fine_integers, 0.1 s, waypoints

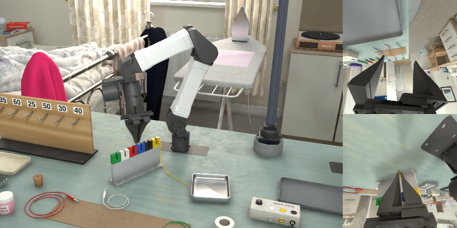R 148 -432 60, 31 26 -91, -63 78 0, 7. L 305 305 107, 64 -6 -77, 36 90 23, 75. Camera 1220 -42 641, -89 -22 -39, -25 97 0
14820,-43212,5972,-9104,25863,1963,674,30466,30529,10660,5552,23861,1250,7500

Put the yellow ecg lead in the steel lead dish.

15087,-44863,12766,-7861,26766,288,0,30465,30531,10658,5551,23861,1250,7500
